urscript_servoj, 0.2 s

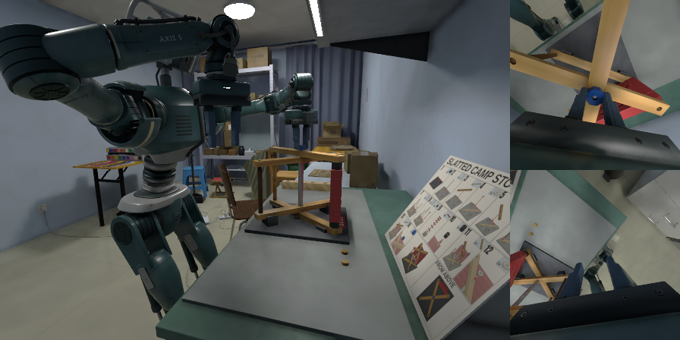R joints 115 64 -92 115 109 -105 -87, 377 -283 335, -1 -1 -100, -65 -76 2, 43. L joints 100 27 -86 88 -81 98 -161, 489 102 287, 0 0 -100, 67 74 0, 29. Torso joints 425. Base. Camera 607 -764 375, -31 93 -19, 95 31 -3
servoj([2.0089, 1.1217, -1.6042, 2.0058, 1.9000, -1.8296, -1.5142]) # right
rq_move(156) # right
servoj([1.7406, 0.4799, -1.5091, 1.5386, -1.4211, 1.7109, -2.8056]) # left
rq_move(189) # left
set_torso([0.425])
set_base([0.000, 0.000, 0.0000])

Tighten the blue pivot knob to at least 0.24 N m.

servoj([2.0093, 1.1226, -1.6040, 2.0072, 1.9001, -1.8295, -1.5136]) # right
servoj([1.7437, 0.4799, -1.5071, 1.5394, -1.4186, 1.7143, -2.8035]) # left
rq_move(255) # left
set_base([0.000, 0.000, -0.0001])
